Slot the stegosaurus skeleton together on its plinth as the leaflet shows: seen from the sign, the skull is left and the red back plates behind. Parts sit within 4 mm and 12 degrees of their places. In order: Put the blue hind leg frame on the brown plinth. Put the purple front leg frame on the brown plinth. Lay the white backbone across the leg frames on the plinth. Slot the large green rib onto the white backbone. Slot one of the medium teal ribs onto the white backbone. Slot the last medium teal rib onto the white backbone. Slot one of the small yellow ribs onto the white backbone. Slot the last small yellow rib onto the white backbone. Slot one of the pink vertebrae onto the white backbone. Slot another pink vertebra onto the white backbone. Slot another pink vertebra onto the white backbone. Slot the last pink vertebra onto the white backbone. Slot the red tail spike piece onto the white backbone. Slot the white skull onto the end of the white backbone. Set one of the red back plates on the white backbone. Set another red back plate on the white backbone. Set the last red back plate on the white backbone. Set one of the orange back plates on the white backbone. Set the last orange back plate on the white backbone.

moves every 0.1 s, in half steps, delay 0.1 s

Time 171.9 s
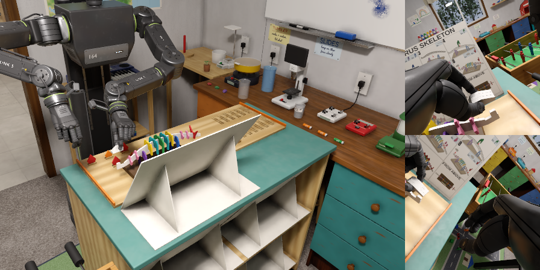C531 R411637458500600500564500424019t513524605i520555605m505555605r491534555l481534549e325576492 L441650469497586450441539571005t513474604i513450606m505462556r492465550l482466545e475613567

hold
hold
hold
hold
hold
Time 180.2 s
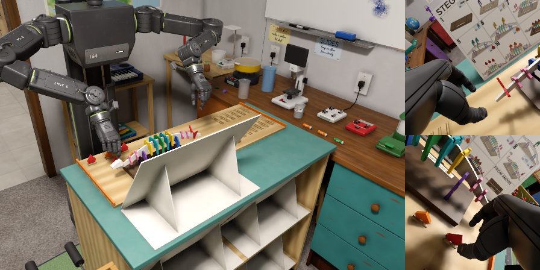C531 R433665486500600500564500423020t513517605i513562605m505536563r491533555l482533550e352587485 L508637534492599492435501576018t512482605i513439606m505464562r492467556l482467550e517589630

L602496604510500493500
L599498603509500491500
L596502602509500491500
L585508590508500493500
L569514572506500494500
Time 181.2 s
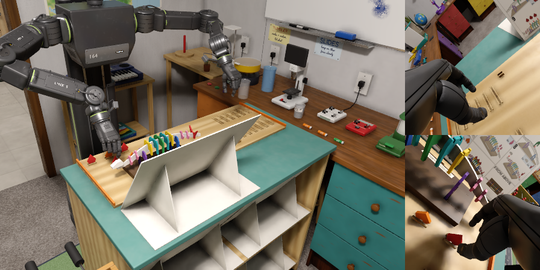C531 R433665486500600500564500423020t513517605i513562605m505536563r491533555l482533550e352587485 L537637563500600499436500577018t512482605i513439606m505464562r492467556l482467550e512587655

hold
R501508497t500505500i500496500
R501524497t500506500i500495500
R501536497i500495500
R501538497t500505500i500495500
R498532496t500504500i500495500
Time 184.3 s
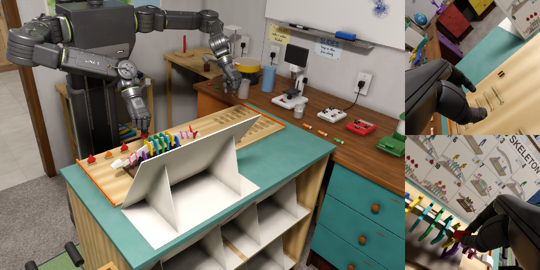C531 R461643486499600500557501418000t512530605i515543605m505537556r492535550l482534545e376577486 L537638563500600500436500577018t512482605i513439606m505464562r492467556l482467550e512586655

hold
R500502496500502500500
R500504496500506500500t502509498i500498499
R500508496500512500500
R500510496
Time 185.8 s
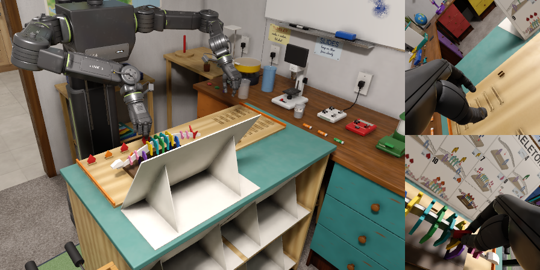C531 R461647485499600500552501415000t513530605i514543605m505537556r492535550l482534545e378580486 L537637563500600500436500577018t512482605i513439606m505464562r492467556l482467550e512586655

hold
R499504498
hold
hold
Rt501505498i500499499
Rt500501500i500499500
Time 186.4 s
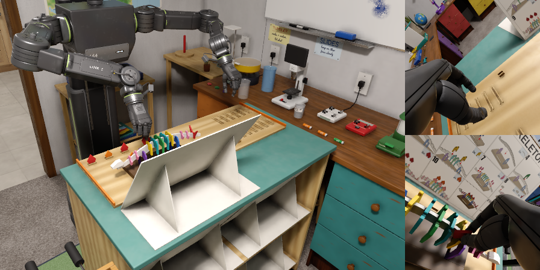C531 R461647485499600500552500415000t513530605i514543605m505537556r492535550l482534545e378580486 L537637563500600500436500577018t512482605i513439606m505464562r492467556l482467550e512586655

Rt500499500i500501500
R501500497t500499500i500502501
Rt501499500i500503501
R501496497t500498500i499504501
R497478499t500494500i499508500m500500502r500500502l500500501e504476503
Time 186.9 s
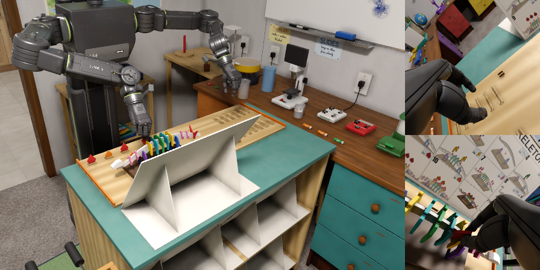C531 R461647485499600500552501415000t513528605i514545606m505537556r492535550l482534545e378580486 L537637563500600500436500577018t512482605i513439606m505464562r492467556l482467550e512586655

R492458502500498500500t500490499i499512499m500500504l500499503
R474450519500496500500t500489499i499516499m500500505l500499503e484456500
R452460537500492500500t500494499i499511498m500500502r500500502l500499503e472450499
R430490556500488500500i500506499m500500502e461464496
R415524569500486500500m500500502r500500502e458488493
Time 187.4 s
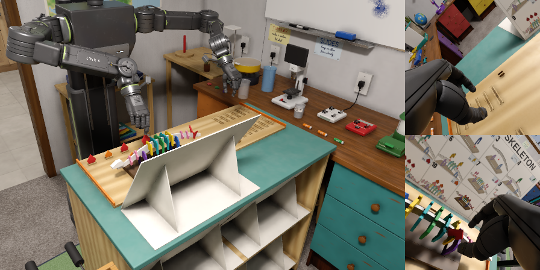C531 R458640488500600500554500416019t513517605i513561606m505536560r492535552l482533549e375574486 L537637563500600500436500577018t512482605i513439606m505464562r492467556l482467550e512586655

R410556574500486500500e464516492
R415578571503486501500r500500501e470536491
R427596562503488501500e485552492
R439606551503490501500r500499501e497564495
R456600535e506560499
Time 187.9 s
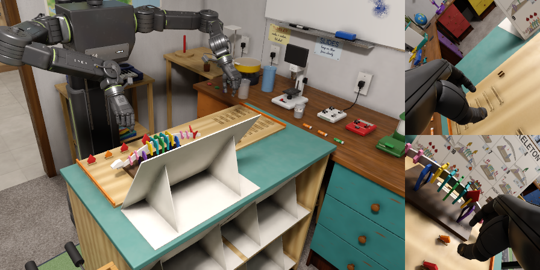C531 R440652504500600499562499422020t513517604i513562605m505536562r492535554l482532550e366579484 L537637563500600500436500577018t512482605i513439606m505464562r492467556l482467550e512586654

R473586521502496499500e512550501
R487556509r500500501e513534502
R495530503500498500500
hold
hold
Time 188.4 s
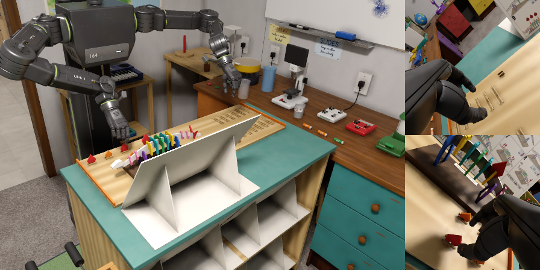C531 R436665508500600500564500423020t513517604i513562605m505536562r492534556l482532550e366586484 L537638563500600500436500577018t512482605i513439606m505464562r492467556l482467550e512586654

hold
R501520497t500502500i499498500
R501534497t500505500i499495500
R500540496502500499500i500495500
R500532496t500504500i500495500
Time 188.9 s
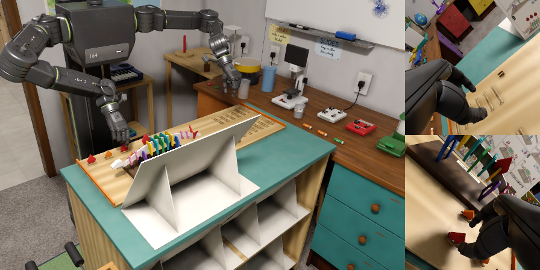C531 R436669508500600500564500423014t513520604i512559605m505536562r492534556l482532550e367589485 L537637563500600500436500577018t512482605i513439606m505464562r492467556l482467550e512586654

R500522496t500504500i500495500
R499514498i500495500
Rt500504500i501494500
Rt500504500i501494500
Rt500504500i501494500
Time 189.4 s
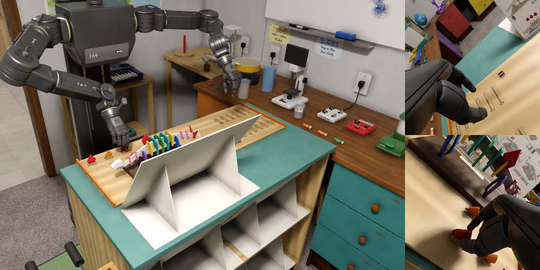C531 R436671508500600500564500423006t513525604i513552606m505536562r492534556l482532550e367590485 L537637563500600500436500577018t512482605i513439606m505464562r492467556l482467550e512586654

Rt500504500i500494500
Rt500504500i501494500
Rt500504500i501495499
Rt500504500
Rt500503499i500495499r500500499
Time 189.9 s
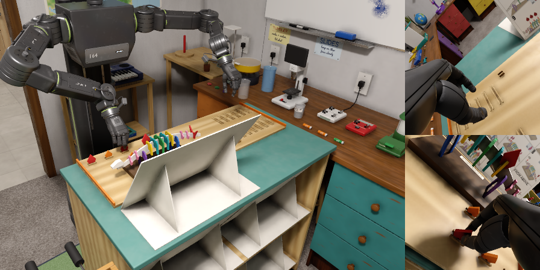C531 R436672508500600500564500423000t513530605i514545606m505536562r492534556l482532550e367591485 L537637563500600500436500577018t512482605i513439606m506464562r492467556l482467550e512586654

R501496497t501506498i501493498m500500498r500500497l501501498
R501488497m500500497
R508466493t500507498i501492498
R518444488m500500497r500500498l500500498e511460499
R537426480501502502500r500500498e522444499
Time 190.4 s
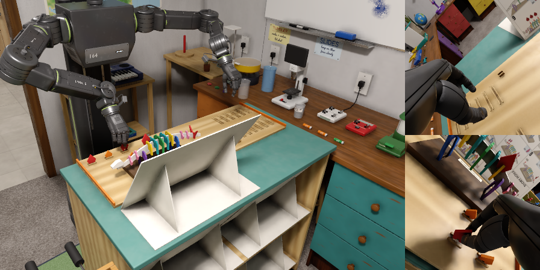C531 R437667507501600500564500423000t512530605i514543605m505537559r492534553l482533547e367588485 L537637563500600500436500577018t512482605i513439606m505464562r492467556l482467550e512586654

R557414471501504502500t501507498i501494498m500500497r500500498l500500498e534438504
R574412464501504502500e546442509
R584414461501506502500e549444510
R591418458500506500500i501495499r500501499l500501499e559450516
R594424458500506500500e562456519
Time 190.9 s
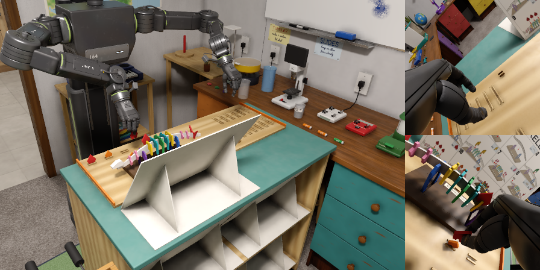C531 R449651501499600500562501422000t512529605i514542605m505537556r492534551l482533545e372578485 L537637563500600500436500577018t512482605i513439606m505464562r492467556l482467550e512587655

R595436458500506500500e566466521
R591450458500506500500e567478523
R572478465e559492520
R550500475
R528512485501502497500
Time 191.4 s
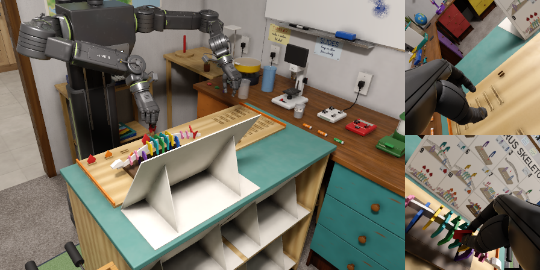C531 R468641493499600501559501419000t512530605i514543606m505537556r492535550l482534545e385572489 L537638563500600500436500577018t512482605i513439606m505464562r492467556l482467550e512586655

Rt502507498
hold
hold
hold
R499504498496504497500
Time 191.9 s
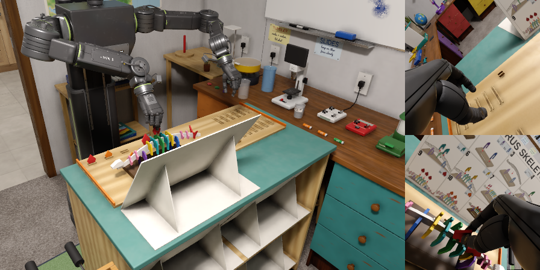C531 R469642493500600501558501419000t513530605i514544606m505537556r492535550l482534545e386573489 L537637563500600500436500577018t512482605i513439606m505464562r492467556l482467550e512586655

R499508498492508493500
R497512499491510491500
R497514499494508494500
R499512498
R498512496
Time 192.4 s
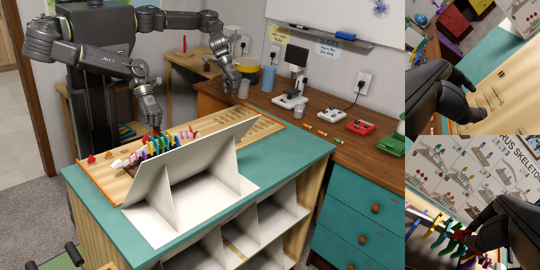C531 R469643493503600496554495416000t513530605i514544606m505537556r492535550l482534545e386574489 L537637563500600500436500577018t512482605i513439606m505464562r492467556l482467550e512586655

R500512496
R500512496
R501512497
R499512498
R499512498
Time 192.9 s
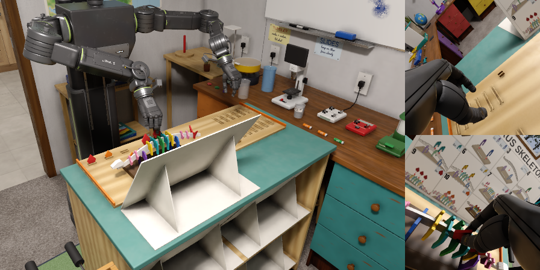C531 R469645493503600496554495416000t513530605i514544606m505537556r492535550l482534545e387576489 L537637563500600500436500577018t512482605i513439606m506464562r492467556l482467550e512586655

R499510498
R501508497
hold
hold
hold
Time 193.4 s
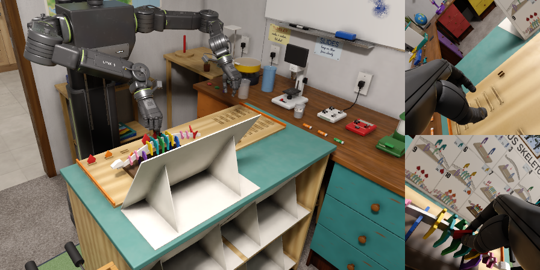C531 R469646493503600496554495416000t513530605i514544606m505537556r492535550l482534545e387577489 L537637563500600500436500577018t512482605i513439606m505464562r492467556l482467550e512586655

R498502496t502506498i501496498
Rt501502500i500499500
Rt500499500i500501500
Rt500498500
R501500497t500498500i500501500
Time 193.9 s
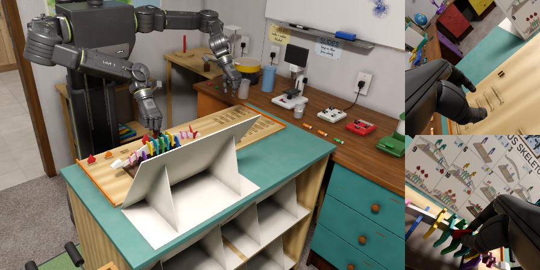C531 R469646493504600496554495416000t513529605i514544606m505537556r492535550l482534545e387577489 L537637563500600500436500577018t512482605i513439606m505464562r492467556l482467550e512586655

R501496497t500498500i499504500
R498478496t500495500i499510500m500500501r500500501l500500501
R491458496t500489499i498519498m500500504r500500502l500499503
R469452494500498500500t500488500i499517499m500500505l500499503e472460495
R442458490501496502500t500493500i499511500m500500504r500500502l500499503e450462488
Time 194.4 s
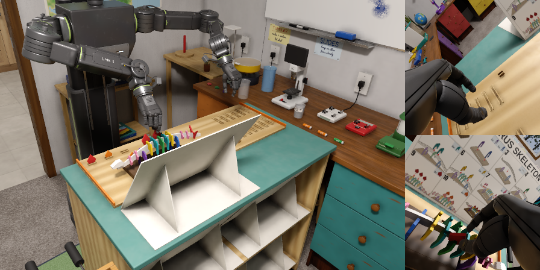C531 R468641492504600496554495416017t513518605i513559605m505536559r492535552l482533547e384573489 L537638563500600500436500577018t512482605i513439606m505464562r492467556l482467550e512586655

R414482488501494502500t500499500i500503501e423478480
R391506484504494503500m500500501r500500502e404494477
R379528482504492503500i500499500m500500501l501500501e394506480
R375544483504492503500r500500502e392514486
R376556485502492504500l500500501
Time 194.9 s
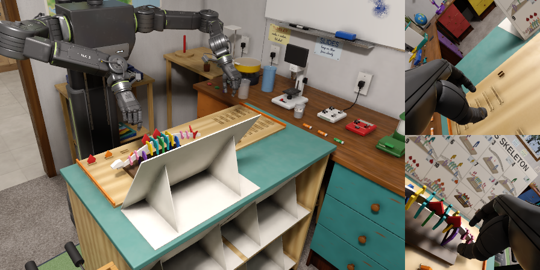C531 R450640490503600497558496418019t513517605i513562606m505536562r492535554l482533549e369571485 L537637563500600500436500577018t512482605i513439606m505464562r492467556l482467550e512586655

R379562486503492505500r500499501l500500501
R382568484503494505500
R385572485504494503500
R389576485504494503500e393550517
R397576485504494503500e398554526
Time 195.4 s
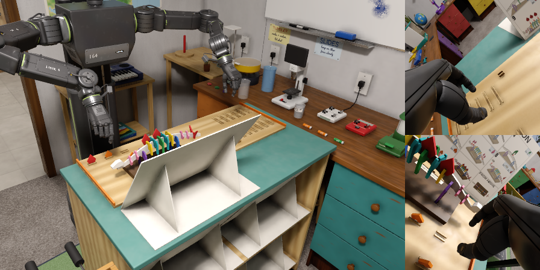C531 R426653488501600498562498421019t513517605i513562606m505536562r492534555l482533550e346578485 L537637563500600500436500577018t512482605i513439606m505464562r492467556l482467550e512586655

R415572489502494504500e419554526
R438560490
R462542493
hold
hold
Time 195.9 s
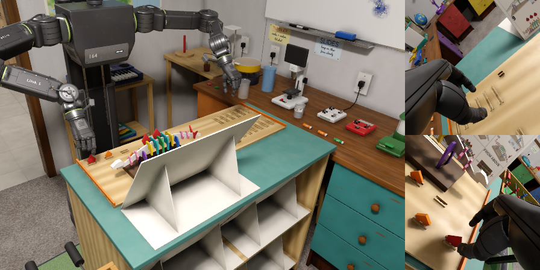C531 R411665487500600499564500423019t513517605i513562606m505536562r492534555l482533550e329587490 L537637563500600500436500577018t512482605i513439606m505464562r492467556l482467550e512586654

hold
hold
R501518497t500503500i500497500
R501534497502498499500t500505500i500494500
R501540497
R501534497t500504500i500494500
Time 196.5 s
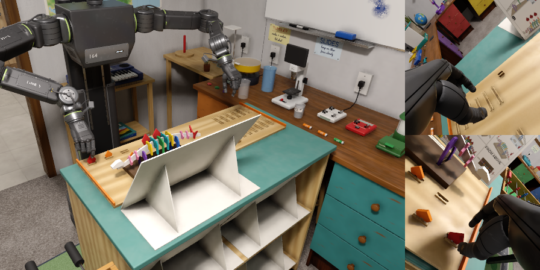C531 R411668487500600500564500424014t513520605i513558606m505536562r492534555l482533550e330589490 L537637563500600500436500577018t512482605i513439606m505464562r492467556l482467550e512586654

R501522497t500504500i500494500
R499514498t499504500i500494500
Rt499504500i500494500
Rt500504500i501494500
Rt500505500i501494500
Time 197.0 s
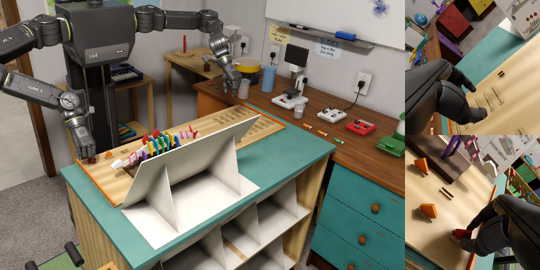C531 R411671487500600500565500424004t512526605i513549606m505536562r492534555l482533550e331590490 L537637563500600500436500577018t512482605i513439606m505464562r492467556l482467550e512586654

Rt500505500i501494499
Rt500505500
Rt500501499
Rt501506498i501493498m500500499r500500499l500500499
Rm500500497r500500497l500500498
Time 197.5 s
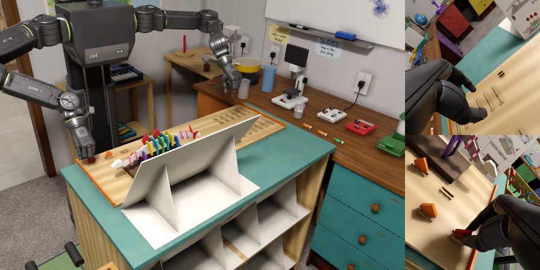C531 R411671487500600500565500424000t512530605i514545606m505536562r492534555l482533550e331590490 L537637563500600500436500577018t512482605i513439606m505464562r492467556l482467550e512586654

R501496497
R503486496t500506498m500500497r500500498l501500498
R513462500m500500497r500500498l501500498
R527436504500502500500
R555414509e541460483
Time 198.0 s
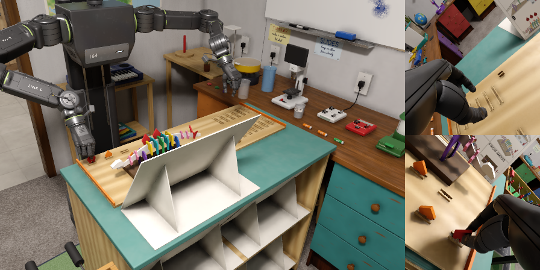C531 R412668487500600500565500424000t512530604i514544606m505536557r492534552l483533547e331588490 L537637563500600500436500577018t512482605i513439606m505464562r492467556l482467550e512586654

R580404514500504500500t501506498m500501499r499501499l500501499
R601406518500504500500
R612410521500504500500
R620418524500504500500e629458482
R625422525500504500500e638456491
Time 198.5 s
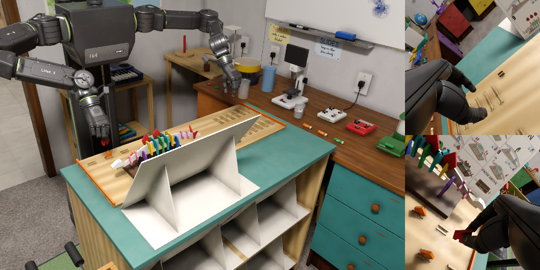C531 R430649490501600500562499422000t512530604i514544606m505537556r491535550l482534546e348580485 L537638563500600500436500577018t512482605i513439606m505464562r492467556l482467550e512586654

R631430527500506500500e650444503
R633436528e653434517
R636448529500506500500e653430531
R638460528500506500500e650446542
R634486525499506498500e641476546
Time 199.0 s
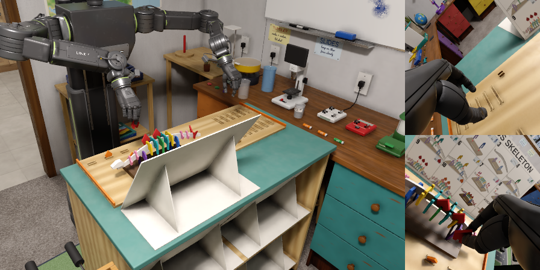C531 R454637495500600500560500420000t512530604i514544606m505537556r491535550l482534546e371571486 L537637563500600500436500577018t512482605i513439606m505464562r492467556l482467550e512587655

R623512525e628508547
R591540517501504497500e602524541
R558554510e570534528
R527548504
R511530499499500498500
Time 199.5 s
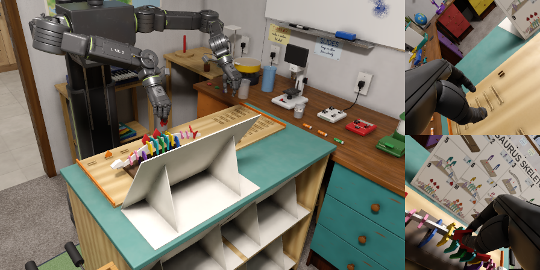C531 R476638500500600500557500418000t512530604i514544606m505537556r491535550l482534546e394570493 L537638563500600500436500577018t512482605i513439606m505464562r492467556l482467550e512586654

hold
Rt502506499r500501499l500500499
hold
hold
R498504496498502496500
